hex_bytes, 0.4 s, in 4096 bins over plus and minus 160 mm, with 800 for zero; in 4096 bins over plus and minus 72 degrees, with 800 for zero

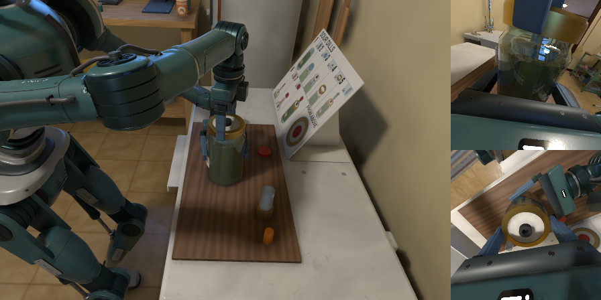R 17 427 627, 0 100 -1, 26 1 97, 90. L 18 518 622, 9 9 -99, -100 -1 -9, 97. Base. Camera 608, 2 63 78, 100 -4 0

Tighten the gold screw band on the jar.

7FE7F680B804804C2544880080080080080080034D800800800
